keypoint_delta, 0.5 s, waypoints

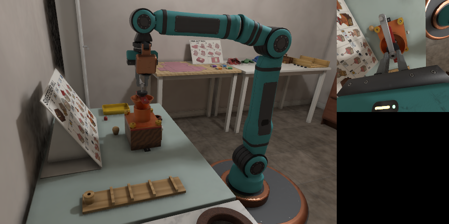R -92 252 869, -1 100 -1, 97 1 25, 21. Base. Camera 506, 2 39 92, 100 -4 0

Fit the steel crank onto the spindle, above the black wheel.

R500514500509501503489500498 B500500500
